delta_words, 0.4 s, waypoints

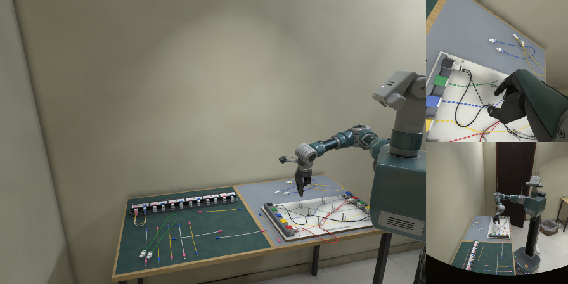R 407 615 1147, 3 96 -29, 14 28 95, 13, tips 15 27 125, 15 67 126, 6 43 74, -10 40 66, -21 39 59. Base. Camera 745, -1 29 96, 100 2 0

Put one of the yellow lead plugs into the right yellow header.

R right 49 down 6 away 163 tipaway 6 cw 18 tipright 1 close 1t500500500i500500500m500500500r500500500l500500500 B500500500
